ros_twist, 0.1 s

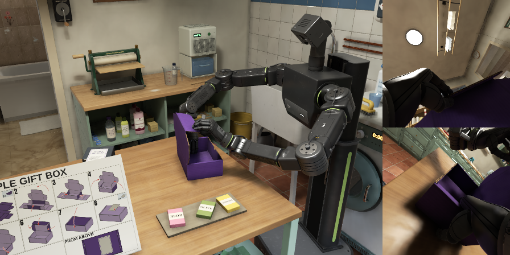R 576 -113 14, 6 2 -100, 7 100 2, 24, tips 13 21 104, 18 59 105, 4 58 105, -11 58 102, -23 59 92. L 602 51 206, 86 -49 -14, -15 0 -99, 7, tips 12 -29 104, 19 -46 107, 4 -51 107, -11 -53 104, -22 -51 94. Base. Camera 922 1258 765, -22 -89 -41, -97 25 -3

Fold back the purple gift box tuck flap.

right_twist: {linear: {x: 0.000, y: 0.000, z: 0.000}, angular: {x: 0.00, y: 0.00, z: 0.00}}
right_gripper: {position: 0.031}
right_thumb: {thumb_x: 0.000, thumb_y: 0.000, thumb_z: 0.000}
right_index: {index_x: -0.004, index_y: -0.009, index_z: 0.009}
right_middle: {middle_x: 0.000, middle_y: 0.000, middle_z: 0.000}
right_ring: {ring_x: 0.000, ring_y: 0.000, ring_z: 0.000}
right_little: {little_x: 0.000, little_y: 0.000, little_z: 0.000}
left_twist: {linear: {x: -0.022, y: 0.187, z: 0.029}, angular: {x: 0.02, y: 0.35, z: 0.05}}
left_gripper: {position: 0.030}
left_thumb: {thumb_x: 0.004, thumb_y: 0.054, thumb_z: 0.000}
left_index: {index_x: -0.003, index_y: -0.087, index_z: -0.020}
left_middle: {middle_x: 0.000, middle_y: -0.044, middle_z: -0.007}
left_ring: {ring_x: 0.001, ring_y: -0.024, ring_z: -0.008}
left_little: {little_x: -0.011, little_y: -0.067, little_z: -0.006}
cmd_vel: {linear: {x: 0.000, y: 0.000}, angular: {z: 0.00}}
